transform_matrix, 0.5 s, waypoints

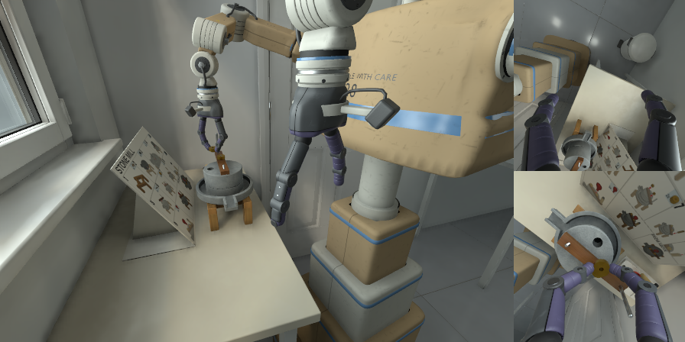R 394 -303 235, 1 -1 -100, 51 -86 2, 20, tips 0 -15 146, 0 21 146. L 369 159 297, 0 0 -100, 95 30 0, 126, tips 0 73 146, 0 -72 147. Base. Camera 560 390 469, -37 -83 -42, -91 42 -3
right matrix: 0.859 0.513 0.008 0.394 0.513 -0.859 -0.013 -0.303 0.000 0.015 -1.000 0.235; gripper: 0.020; thumb: 0.000 -0.015 0.146; index: 0.000 0.021 0.146
left matrix: -0.301 0.954 -0.003 0.369 0.954 0.301 0.001 0.159 0.002 -0.003 -1.000 0.297; gripper: 0.126; thumb: 0.000 0.073 0.146; index: 0.000 -0.072 0.147
base: 0.000 0.000 0.000

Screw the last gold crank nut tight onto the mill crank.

right matrix: 0.704 0.710 0.006 0.384 0.710 -0.704 0.000 -0.236 0.004 0.004 -1.000 0.225; gripper: 0.006; thumb: 0.000 -0.006 0.142; index: 0.000 0.006 0.141
left matrix: -0.301 0.954 -0.003 0.370 0.954 0.301 0.000 0.161 0.001 -0.002 -1.000 0.297; thumb: 0.000 0.074 0.146; index: 0.000 -0.073 0.147
